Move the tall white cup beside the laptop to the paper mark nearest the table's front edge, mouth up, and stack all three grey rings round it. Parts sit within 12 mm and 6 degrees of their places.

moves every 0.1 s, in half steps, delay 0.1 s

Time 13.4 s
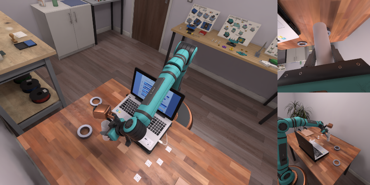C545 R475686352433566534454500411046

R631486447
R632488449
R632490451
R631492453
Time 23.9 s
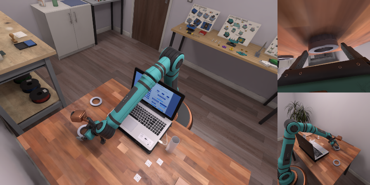C545 R436723370433567531458500409110

R502496502
hold
hold
R502494500
R502488500
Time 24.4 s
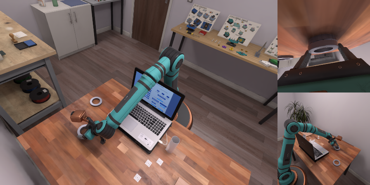C545 R436723370433567531458500409090

R502474500
R502460502
R502444502
R502434502
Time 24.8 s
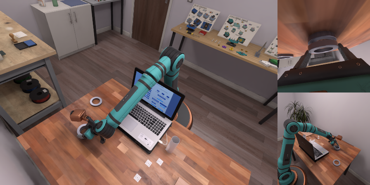C545 R436720370433567531458500409090

R502436502
R502446502
R502466500
R502482500
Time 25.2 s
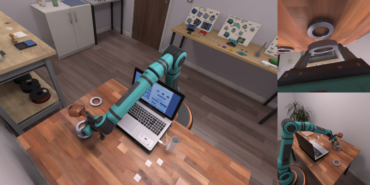C545 R436710370433567531458500409090

hold
hold
hold
R504488501
R506476501
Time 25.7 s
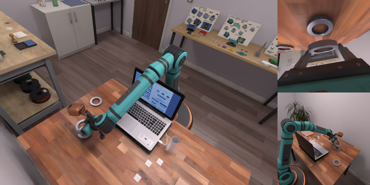C545 R436708370433567531458500409090

R514452499
R526434497
R548414494
R570406492
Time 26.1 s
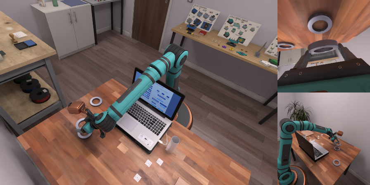C545 R437702370433567531458500409090

R592410489
R605420486
R617438484500502500500
R625452482
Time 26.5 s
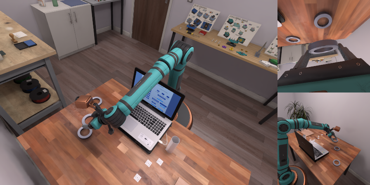C545 R451687368432567531458500409090

R629464483500502500500
R631470483500502500500
R633476482
R633482482
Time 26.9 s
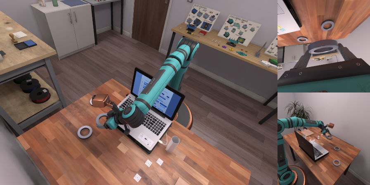C545 R472680365432566532457500410090

R633486481500502498500
R634488483
R635492481500504498500
R635492482
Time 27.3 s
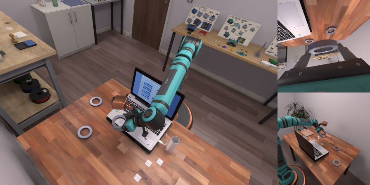C545 R495677361432566532456499410090

R635496482
R633498482
R633502481500502498500
R633506481
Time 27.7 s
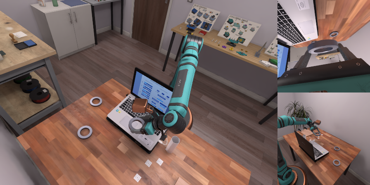C545 R518676358433566533456499410090

R633512481
R633516481501502498500
R631522481
R629528479
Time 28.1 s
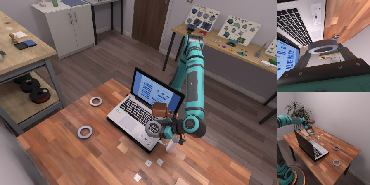C545 R541678355433566533455499411090

R621532481
R611532483500502498500
R592528488
R574524490
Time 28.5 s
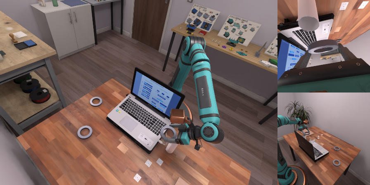C545 R562683351433566534455500411090

R550518494
R534512496
R516506498
hold
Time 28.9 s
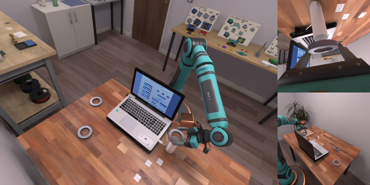C545 R572686349434566534454500411090

hold
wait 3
R499498504
R497498505
hold
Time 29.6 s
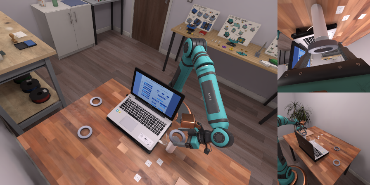C545 R573687349434567534454500411090

hold
hold
R498504500
R498514500
R500532500
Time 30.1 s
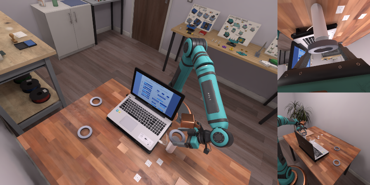C545 R573687349434567534454500411090

R500548500
R500566502
R499576502
R499578502
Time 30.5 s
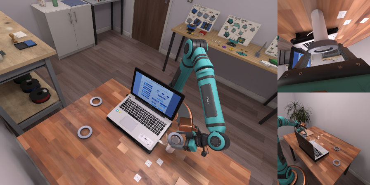C545 R573696349434567534454500411090

R499572502
R500564502
R500556502
R500548502
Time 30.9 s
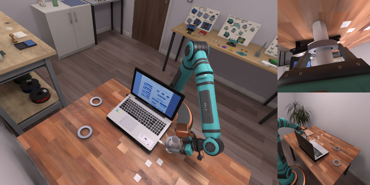C545 R573709349434567534454500411090

R499542502
R499534502
R499526502
R500516502
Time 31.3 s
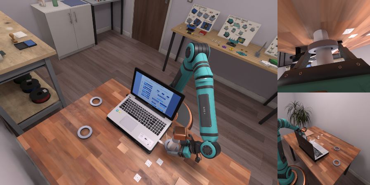C545 R573716349434567534454500411090

R500510502
hold
hold
hold
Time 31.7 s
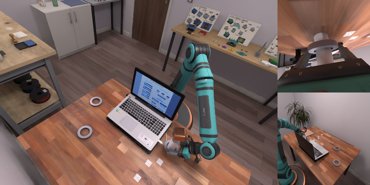C545 R573718349434567534454500411090

R499504504
R499512504
R499524504
R497532503
R497532503
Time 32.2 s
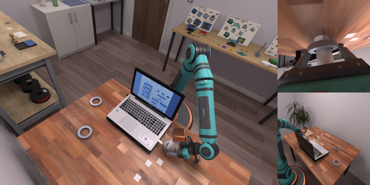C545 R573721349434567534454500411090

R497528503
R499520502
R499514502
hold
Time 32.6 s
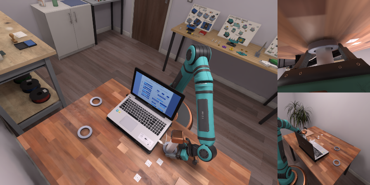C545 R573726349434567534454500411090

hold
hold
R500498502500500500520
hold
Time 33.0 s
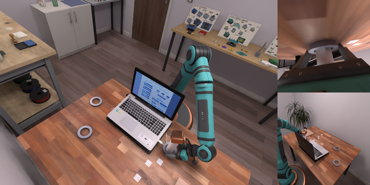C545 R573727349434567534454500411091

R504490501
R510478498
R514454497
R513430495
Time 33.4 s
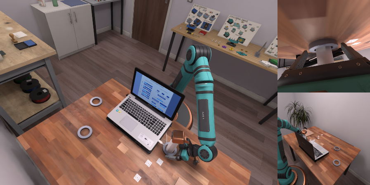C545 R574725349434567534454500411110

R504400499
R495380503
R482368511
R475364515500498500500
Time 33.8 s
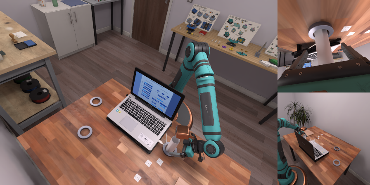C545 R575708348434567534454500411110

R467364517
R464366520
R458368521
R452370522498498500500
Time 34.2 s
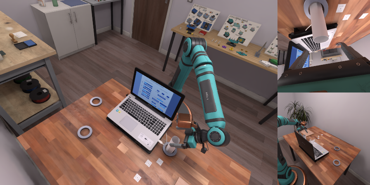C545 R569686351434567534455500411110

R444374522
R436378524
R425386522500498502500
R415394522
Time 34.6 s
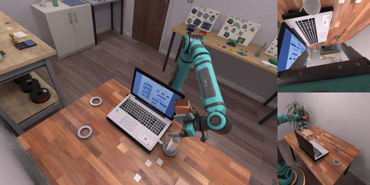C545 R560664354434568532456500410110

R404410520500498502500
R393432518500498502500
R383458517
R374482514500496502500
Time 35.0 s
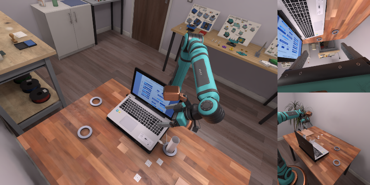C545 R543650357434568532457500410110

R369506511
R367522509
R367534508
R366540506498498502500
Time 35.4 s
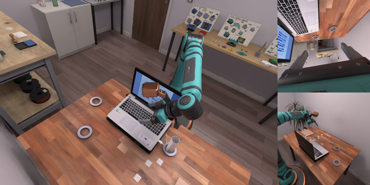C545 R521651359433568531458500409110

R368546505498496502500
R371552507
R377562509
R383572509500498502500
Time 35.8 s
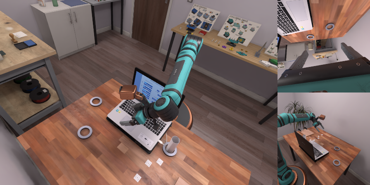C545 R499659360433568530459500409110

R390582509
R396590510500498500500
R402598511500496500500
R407602512
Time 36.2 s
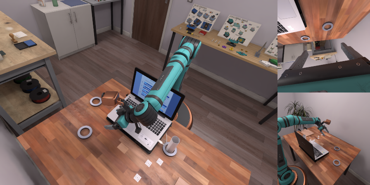C545 R480673361433567530460500409110

R410604511
R412606510
R415608511
R417608511
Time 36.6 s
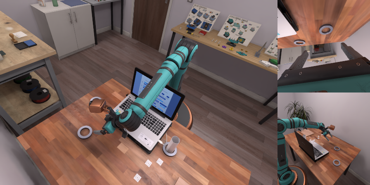C545 R464691363432567529461500408110

R423604512
R431598512
R443584512
R455566510
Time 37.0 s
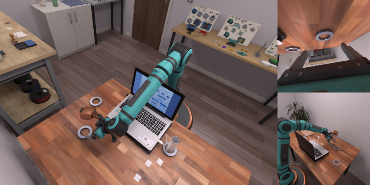C545 R451708365432567529461500408110

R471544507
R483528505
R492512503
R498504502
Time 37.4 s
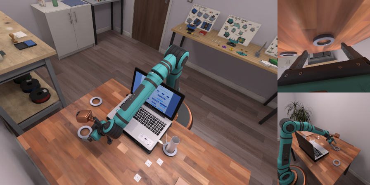C545 R445717366432567529461500408110

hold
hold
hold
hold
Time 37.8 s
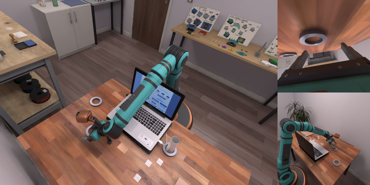C545 R445717366432567529461500408110

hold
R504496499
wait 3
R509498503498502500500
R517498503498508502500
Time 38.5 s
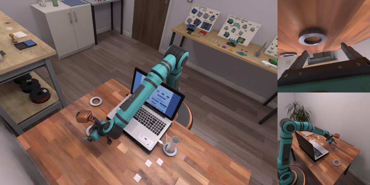C545 R445717366432567529461500408110

R528500507500518502500
R536504507500526502500
R536510513500528500500
R529516515500528500500
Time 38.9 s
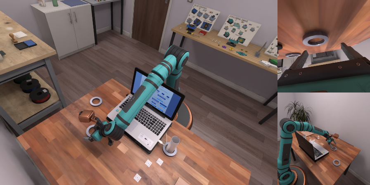C545 R449718367434567534453499412110

R511526524502522499500
R497534527502518499500
R485534527
R481526523
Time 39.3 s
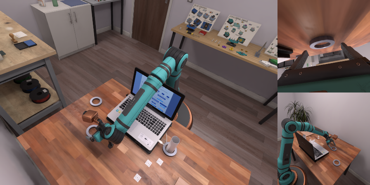C545 R452722370439567543441499419110

R485518515
R491510509
R495504504
hold
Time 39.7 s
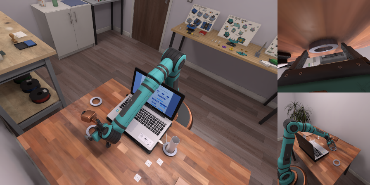C545 R449726373441567545440500420110

R501498502
R503496501500500500472
hold
hold
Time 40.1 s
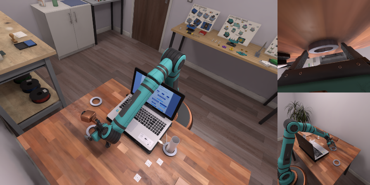C545 R448727373441567545440500420102

hold
hold
R501492502
R503484501
R503468501
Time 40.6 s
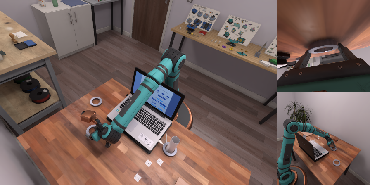C545 R448726373441567545440500420091

R503452501
R503438501
R501432502
R503440501
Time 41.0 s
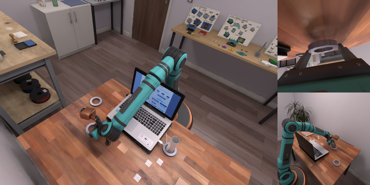C545 R448719373441567545440500420091

R502454499
R503476501
hold
hold
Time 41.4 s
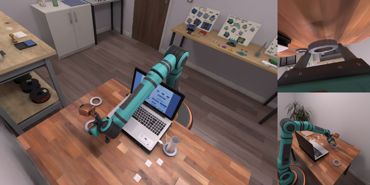C545 R449712373441567545440500420091

hold
R503486501
R506474499
R514452498
R526434495
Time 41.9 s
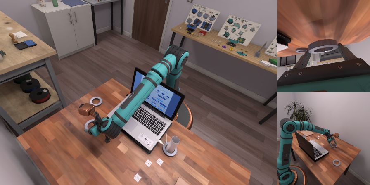C545 R449710373441567545440500420091

R547414492498498501500
R567406488500496500500
R589410485500496500500
R605420481500496500500
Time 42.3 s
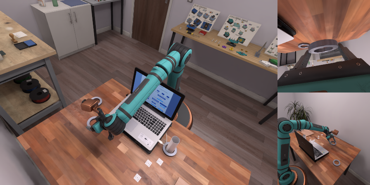C545 R455698372440567544441499420091

R616434477500496500500
R623446478500494500500
R627458477
R629466477500494500500
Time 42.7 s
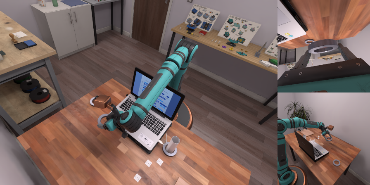C545 R474686368438567542443500418091

R630472476499494498500
R632478476499494498500
R632482476499496498500
R633484475499496498500
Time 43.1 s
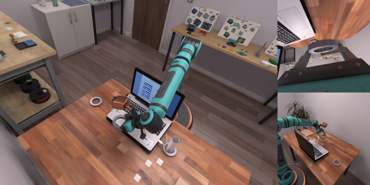C545 R496681364437566540446499416091

R633488476499494498500
R633488476
R633494476499494498500
R633498475
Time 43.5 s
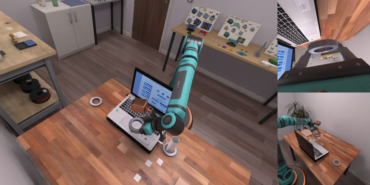C545 R518678360435566537449499414091

R632504474501496498500
R633508476502496499500
R631516477
R628522476499496498500
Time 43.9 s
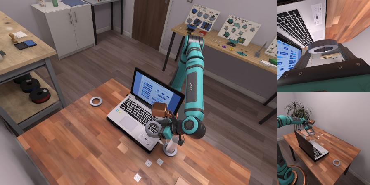C545 R541678355434566536452499412091

R621528480
R611530481499498498500
R593528484
R575524487
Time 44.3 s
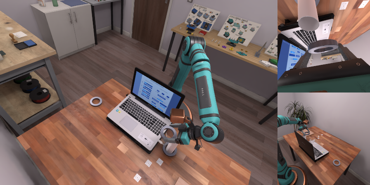C545 R562682351434566534454499411091

R551518491
R534512495
R516506498
hold
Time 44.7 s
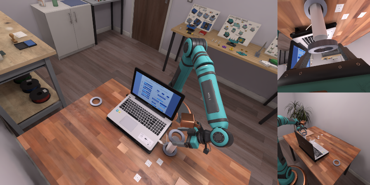C545 R573686349434566534454499411091

hold
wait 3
R499498502
R497498503
hold
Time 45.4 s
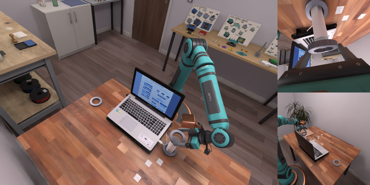C545 R574687349434567534453500411091

hold
hold
R499506504
R499516504499500498500
R499538504
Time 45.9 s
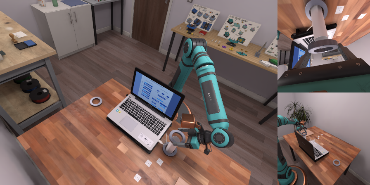C545 R573687349434567534453499411091

R501556504
R501576502
R501586502500498500500
R501586502
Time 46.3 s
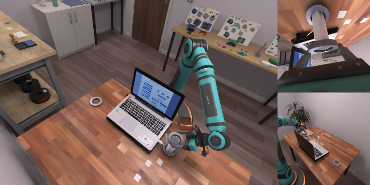C545 R573696349434567534453500412091

R501582502
R502574501
R502566500
R500556502
